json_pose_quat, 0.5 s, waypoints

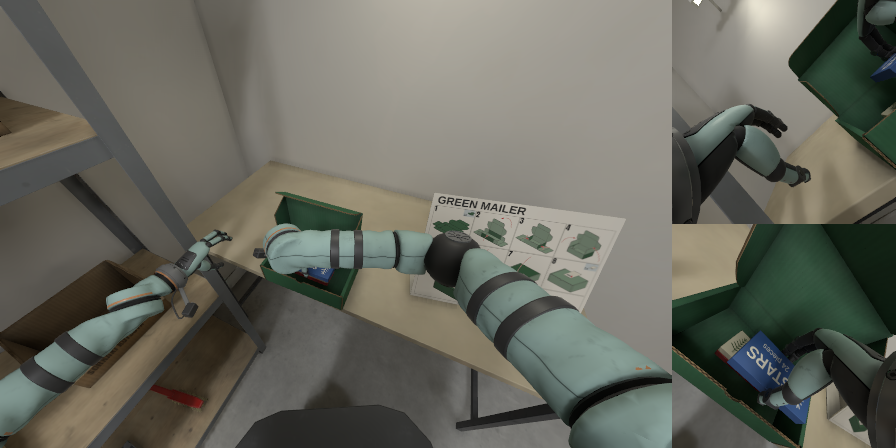R 486 41 113, -1 -1 -100, 90 -44 -1, 50, tips 13 5 105, 18 67 106, 3 68 105. L 514 274 140, 64 -30 -71, -64 30 -70, 60, tips 13 -3 104, 18 -76 105, 3 -76 106. Base. Head -3 39. Camera 133 -1 613, 71 -4 -71, -5 -100 1
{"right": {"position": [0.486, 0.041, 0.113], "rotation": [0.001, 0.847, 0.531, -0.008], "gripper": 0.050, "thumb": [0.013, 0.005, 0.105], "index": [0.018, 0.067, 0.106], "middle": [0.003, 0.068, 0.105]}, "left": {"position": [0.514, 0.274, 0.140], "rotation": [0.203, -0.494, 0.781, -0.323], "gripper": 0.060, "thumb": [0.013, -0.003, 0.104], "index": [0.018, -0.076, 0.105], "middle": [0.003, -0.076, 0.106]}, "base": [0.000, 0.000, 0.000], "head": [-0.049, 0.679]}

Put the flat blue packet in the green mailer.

{"right": {"position": [0.530, 0.043, 0.055], "rotation": [-0.001, 0.845, 0.535, -0.001], "gripper": 0.035, "thumb": [0.014, 0.015, 0.105], "index": [0.018, 0.060, 0.105], "middle": [0.003, 0.064, 0.105]}, "left": {"position": [0.514, 0.274, 0.141], "rotation": [0.203, -0.494, 0.782, -0.322]}}
